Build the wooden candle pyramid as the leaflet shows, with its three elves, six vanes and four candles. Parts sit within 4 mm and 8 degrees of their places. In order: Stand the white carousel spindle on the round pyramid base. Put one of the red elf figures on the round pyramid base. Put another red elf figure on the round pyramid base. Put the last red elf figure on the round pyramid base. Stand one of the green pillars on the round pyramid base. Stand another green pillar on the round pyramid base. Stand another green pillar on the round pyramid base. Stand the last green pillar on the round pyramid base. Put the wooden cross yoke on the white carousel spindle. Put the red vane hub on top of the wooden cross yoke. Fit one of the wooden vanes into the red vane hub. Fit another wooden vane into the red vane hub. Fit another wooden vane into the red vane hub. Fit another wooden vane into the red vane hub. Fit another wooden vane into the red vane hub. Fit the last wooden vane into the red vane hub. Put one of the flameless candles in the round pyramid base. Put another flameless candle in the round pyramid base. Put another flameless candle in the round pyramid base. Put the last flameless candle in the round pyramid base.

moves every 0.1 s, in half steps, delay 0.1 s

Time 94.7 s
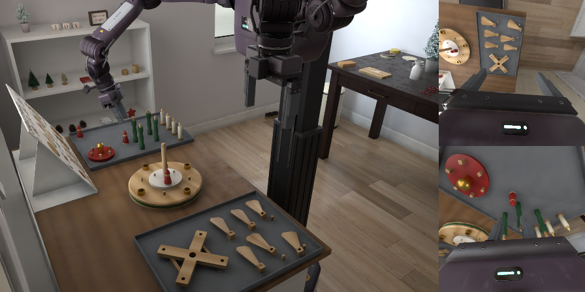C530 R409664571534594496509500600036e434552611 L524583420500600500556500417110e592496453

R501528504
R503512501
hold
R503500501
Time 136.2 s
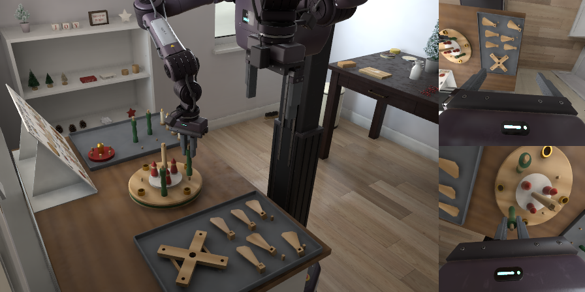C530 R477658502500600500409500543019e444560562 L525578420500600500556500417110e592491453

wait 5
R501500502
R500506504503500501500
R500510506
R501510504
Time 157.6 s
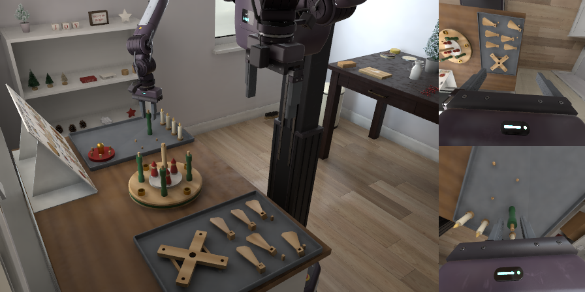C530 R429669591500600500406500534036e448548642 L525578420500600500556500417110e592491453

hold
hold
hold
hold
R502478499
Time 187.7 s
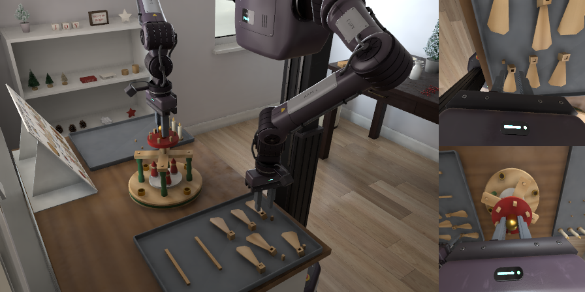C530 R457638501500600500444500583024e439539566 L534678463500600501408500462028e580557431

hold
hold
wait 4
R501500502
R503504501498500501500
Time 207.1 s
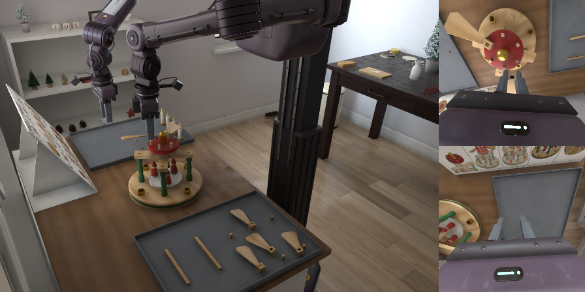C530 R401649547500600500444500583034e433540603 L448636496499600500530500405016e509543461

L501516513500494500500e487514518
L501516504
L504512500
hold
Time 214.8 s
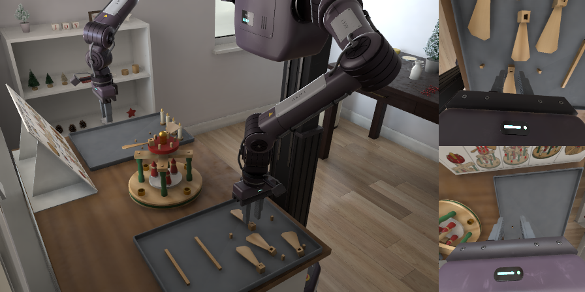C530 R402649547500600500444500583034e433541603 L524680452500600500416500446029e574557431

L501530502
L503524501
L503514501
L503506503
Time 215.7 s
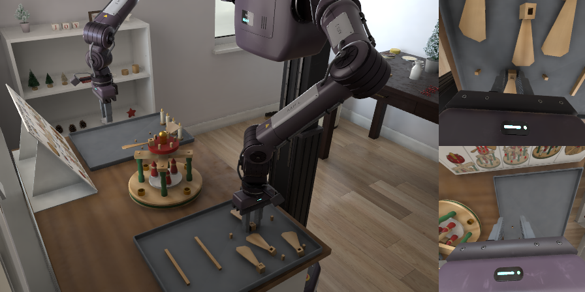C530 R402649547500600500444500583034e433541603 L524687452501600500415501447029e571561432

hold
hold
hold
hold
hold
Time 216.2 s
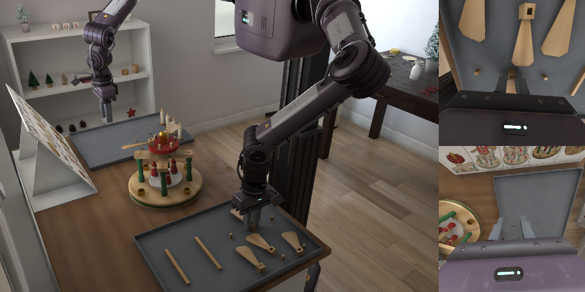C530 R402649547500600500444500583034e433541603 L524687452501600500415501447016e571561432

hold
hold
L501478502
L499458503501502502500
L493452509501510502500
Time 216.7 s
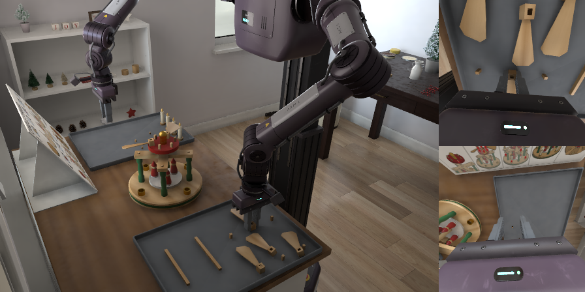C530 R401649547500600500444500583034e433541603 L524684452500600500415500447016e573559431

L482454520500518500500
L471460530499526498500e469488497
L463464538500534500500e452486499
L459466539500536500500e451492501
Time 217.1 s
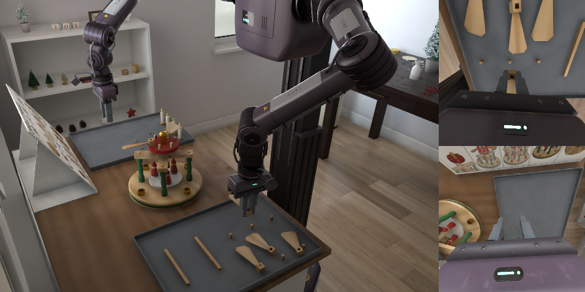C530 R402649547500600500444500583034e433541603 L519674457500600500408500461016e569555430

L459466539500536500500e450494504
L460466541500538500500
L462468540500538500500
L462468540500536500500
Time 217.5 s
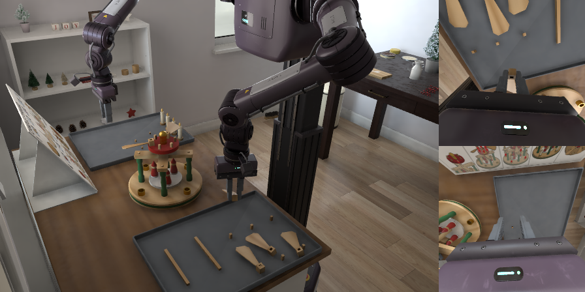C530 R401649547500600500444500583034e433541603 L509667466500600500401500490016e558554431

L459466539500536500500
L457466540500538500500
L459468539500538500500
L461468538500536500500
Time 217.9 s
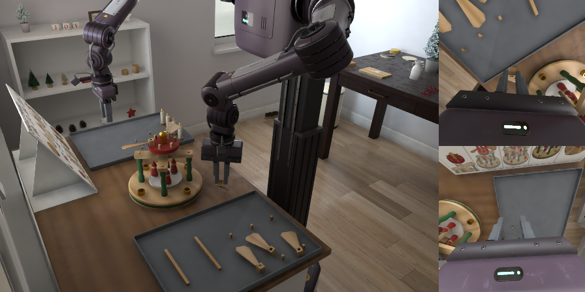C530 R401649547500600500444500583034e433541603 L500660474500600500402500519016e547551434

L461468538501536502500e448480520
L461468538501536502500
L459466539500538500500
L459466539502538499500
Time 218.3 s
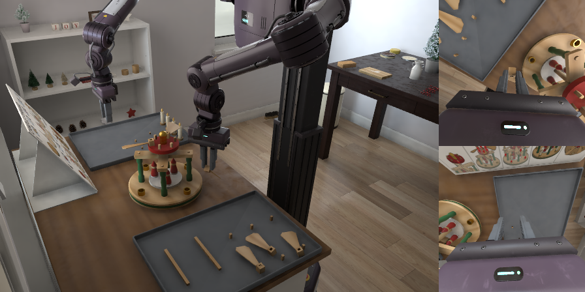C530 R401649547500600500444500583034e433541603 L490653483500600500411499546016e536547438

L461468538502536499500
L461468538500536500500
L461466538500536500500
L461466538501536502500
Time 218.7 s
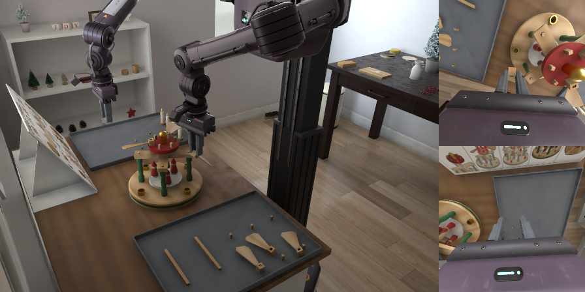C530 R401649547500600500444500583034e433541603 L481645491500600501428500569016e526543444

L462468536501538502500
L462470536500536500500
L464474535500534500500
L469478531500530500500e467480536
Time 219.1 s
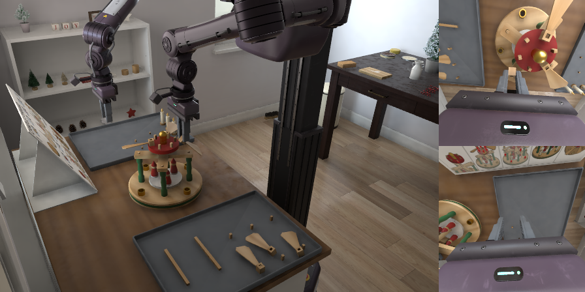C530 R401649547500600500444500583034e433541603 L471639499500600501450500587016e518539452

L477486524500524500500
L485496516501516502500
L492506512501512502500
L498514505
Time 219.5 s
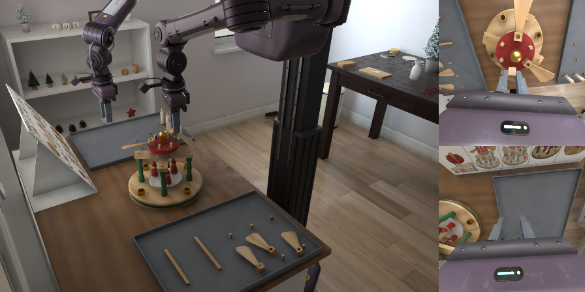C530 R401649547500600500444500583034e433541603 L466637504500600501465499594016e513537456

L503518501
L502512499
hold
hold
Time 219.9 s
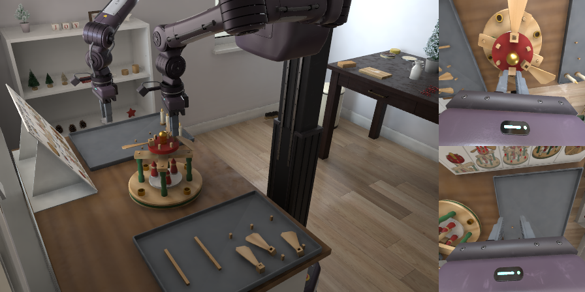C530 R401649547500600500444500583034e433541603 L465640505501600501467499594016e513539457

L504500499
hold
hold
L502480499
L504464500
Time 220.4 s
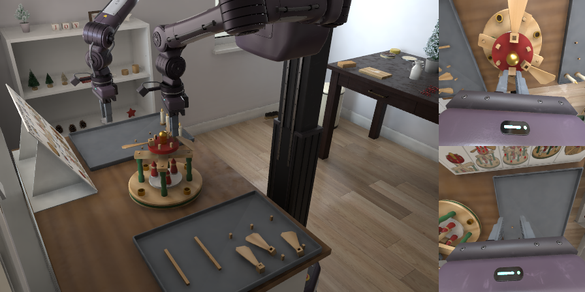C530 R401649547500600500444500583034e433541603 L466640505501600501467499594016e513539457

L516472503502494495500
L530494506505486490500
L542518510507480485500
L552536512508476482500
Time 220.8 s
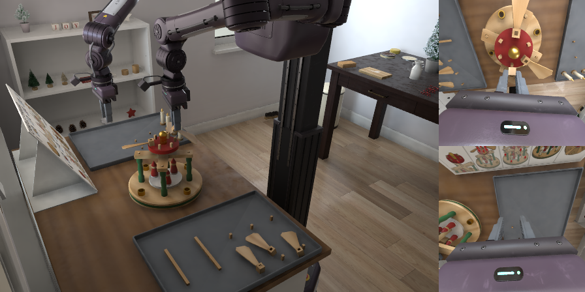C530 R401649547500600500444500583034e433541603 L468635505504600503462499592016e514537456

L556546513510472481500
L556548513512472481500
L553546510514472482500
L551546504515472484500
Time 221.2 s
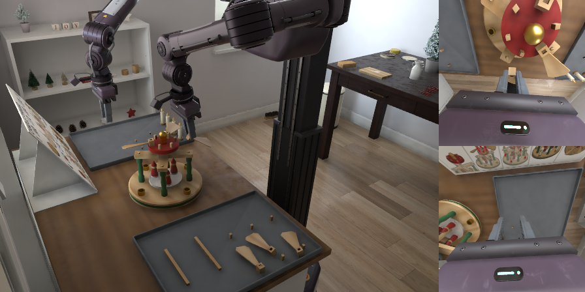C530 R401649547500600500444500583034e433541603 L481646509518597514442499581016e518549452

L549548499515472484500
L547546493515472484500
L544546486516474485500
L540546481517472487500
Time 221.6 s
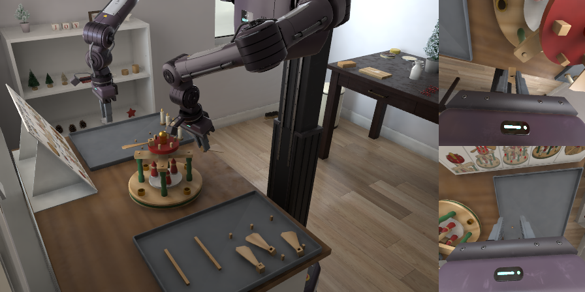C530 R401649547500600500444500583034e433541603 L491657508526592530425499566016e526559446

L538546475517472487500
L534546470519472488500e544530481
L531548469520474490500e539528485
L529550470518474491500
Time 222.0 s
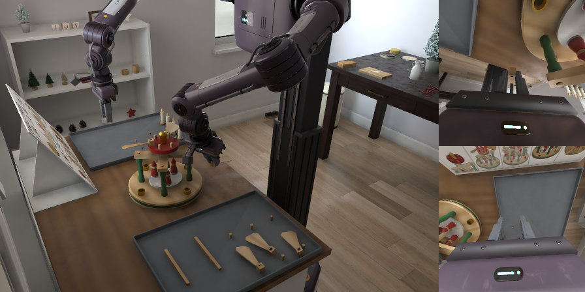C530 R401649547500600500444500583034e433541603 L499667502526584548413499549016e537566442

L526552473514478492500
L519550478511484496500
L512540487508490499500
L509532495504494499500
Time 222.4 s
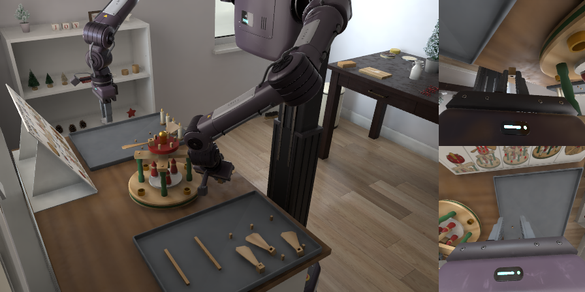C530 R402649547500600500444500583034e433541603 L503679497522576561406499535016e542573442

L504524499502496499500
L502518499
L502516499
L503516501
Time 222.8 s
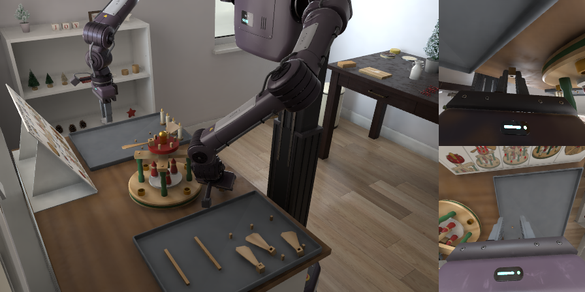C530 R401649547500600500444500583034e433541603 L504684496520575563405498533016e541576444

hold
hold
L503504501
hold
L502498499
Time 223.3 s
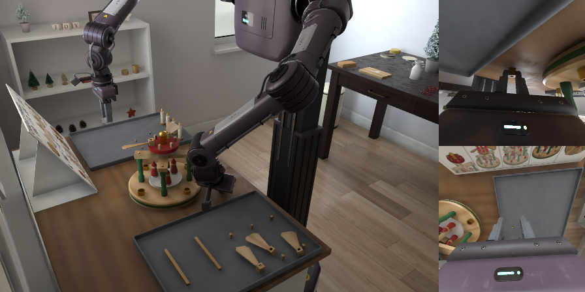C530 R402649547500600500444500583034e433541603 L504685496520575563405498533016e541576444

hold
hold
hold
L503498503500500500517
hold
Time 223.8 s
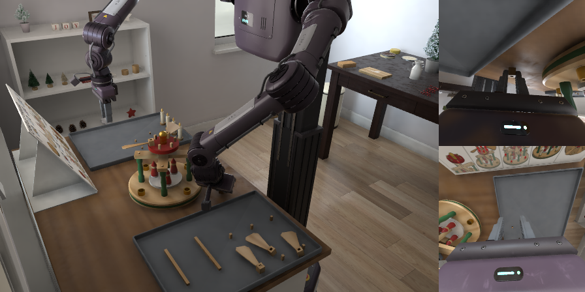C530 R401649547500600500444500583034e433541603 L504685496520575562405498533016e541576444

L503500501
hold
hold
hold
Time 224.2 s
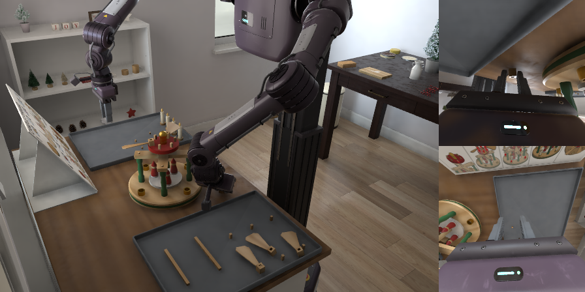C530 R401649547500600500444500583034e433541603 L504686496520575563405499533029e541576444

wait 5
L504498499
hold
hold
hold
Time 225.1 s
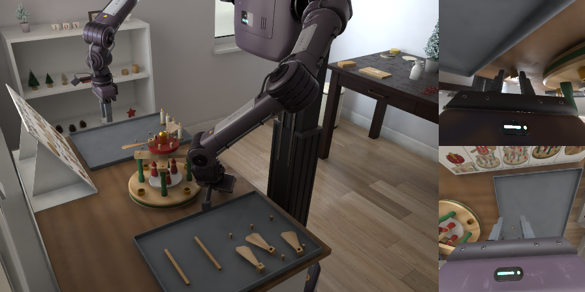C530 R401649547500600500444500583034e433541603 L504685496520575563405499533033e541576444

L501490504493500503500
L501482504485500506496
L503482501478500509500
L503488501472500511500
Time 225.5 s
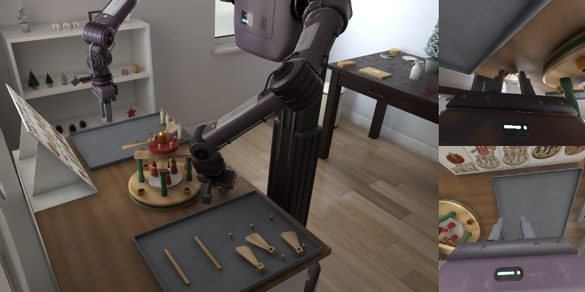C530 R401649547500600500444500583034e433541603 L504683497518581556406498533033e543574442

L503492501467500510500
L502494499466500511500
L502494499466502511500
L503494501466502511500
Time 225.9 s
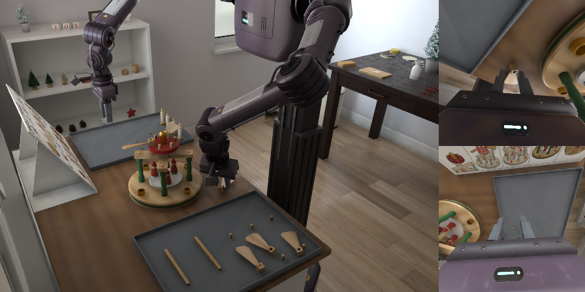C530 R401649547500600500444500583034e433541603 L504682497511593534406499533029e545571440

L503494501466500513500
L502494499470500511500
L502494499473500508500
L502494499479500508500
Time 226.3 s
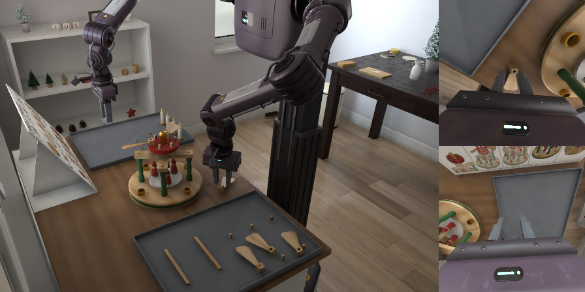C530 R401649547500600500444500583034e433541603 L504680497503600508406500534029e541570441

L502496499485500506500
L502498499491500504500
L502498499494500502500
hold
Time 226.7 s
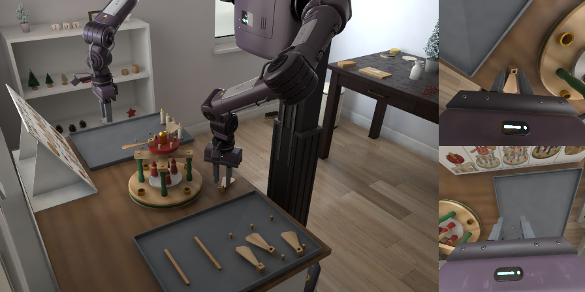C530 R401649547500600500444500583034e433541603 L504680496500600500406500534029e539571443

hold
L501520502500502500500
L499538503502504499500e487514516
L499536503
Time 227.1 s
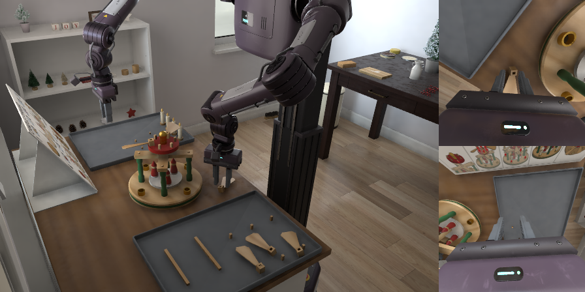C530 R401649547500600500444500583034e433541603 L503684497500600500406500535029e537573444

L499526498500500500500
L504514499
hold
hold
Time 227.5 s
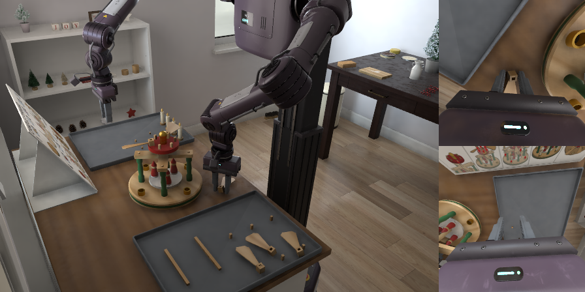C530 R401649547500600500444500583034e433541603 L503688497500600500406500535029e537574445

L503498501500500500472
hold
hold
L502500499
hold
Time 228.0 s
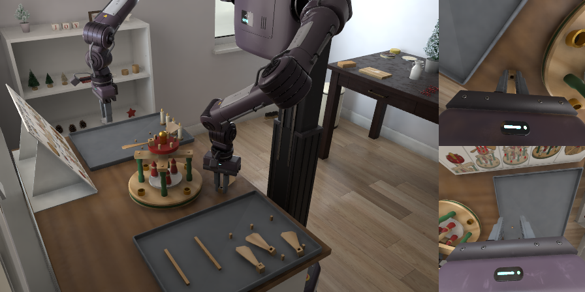C530 R401649547500600500444500583034e433541603 L503688497501600500406501535016e537574446

hold
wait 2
L502478499
L501456502500502500500
L493446509500508500500
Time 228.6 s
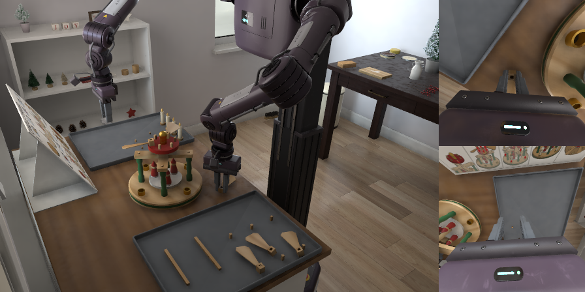C530 R401649547500600500444500583034e433541603 L503684497500600500407500535016e537572444

L482442520500516500500
L470438535500526500500
L459432543500532500500
L454432543500536500500e442464528
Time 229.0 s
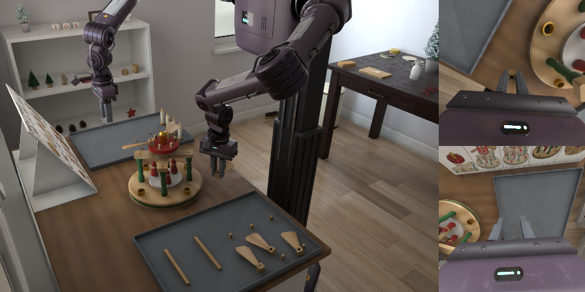C530 R402649547500600500444500583034e433541603 L499673501500600500411500546016e533568445

L455434539500536500500e447462529
L452434527500536500500e456460525
L450434515500536500500e465456520
L448434503500536500500
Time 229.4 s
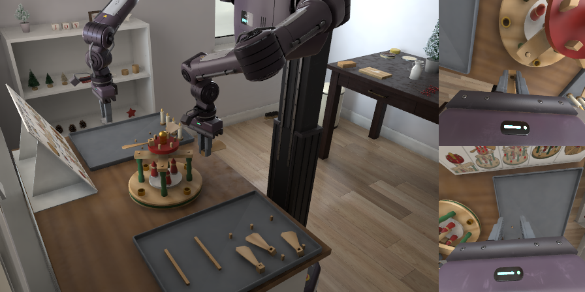C530 R401649547500600500444500583034e433541603 L486656509500600500430500572016e520557451

L447434495500536500500e476440511
L446436486500534500500e479430512
L449444483500532500500e481438512
L458456484501526502500e489448511
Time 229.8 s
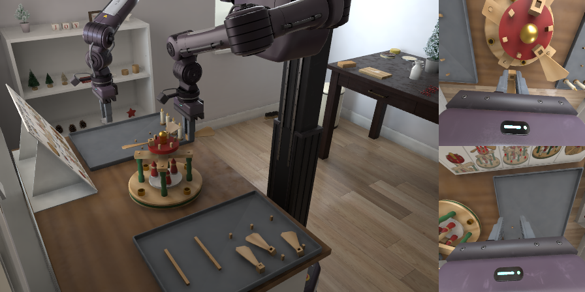C530 R401649547500600500444500583034e433541603 L474642507500600500452500588016e515543454

L466468485501522502500e492454512
L478484487500516500500e492472512
L486500492500510500500e493498509
L495512498e494506507
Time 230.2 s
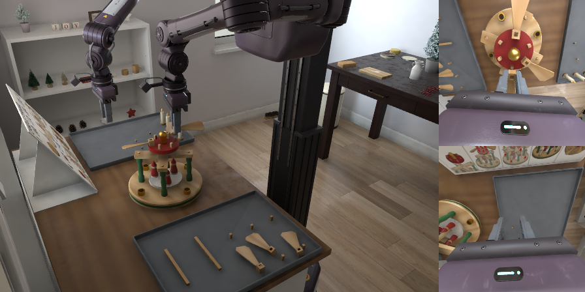C530 R401649547500600500444500583034e433541603 L467637505500600500465500594016e514537456

L502518499
L504510499
L504502499
hold
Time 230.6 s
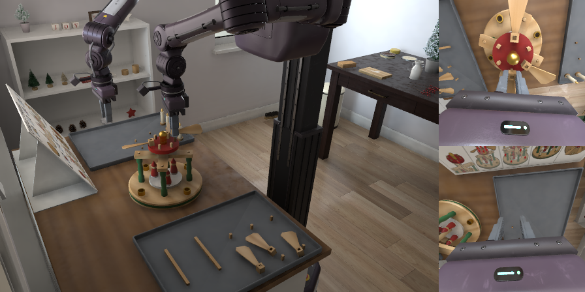C530 R401649547500600500444500583034e433541603 L466640504500600500467500594016e513538457

hold
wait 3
L504502500500498500500
L504506500502494499500
L506508500502494499500
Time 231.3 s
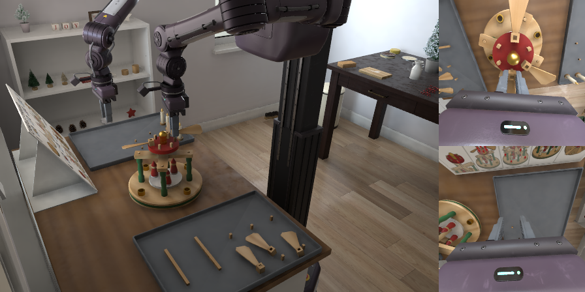C530 R401649547500600500444500583034e433541603 L466640505500600501465499594016e513539457

L504508500
L504510499
L504510499
L504508500
